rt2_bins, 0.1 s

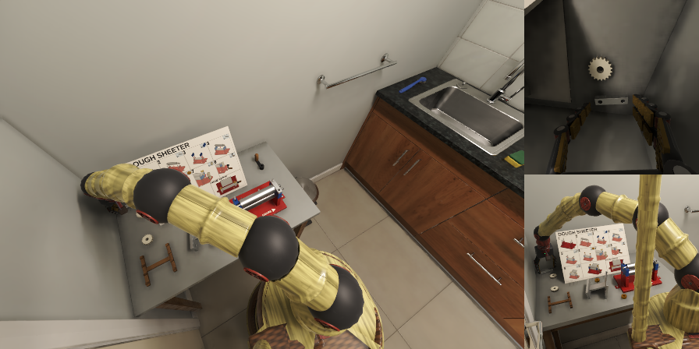R 629 607 900, 31 14 -94, -41 91 0, 85. Base. Camera 47 178 1732, 54 -18 -82, -31 -95 1

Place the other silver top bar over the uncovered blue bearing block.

0 128 128 125 128 128 128 90 128 128 128
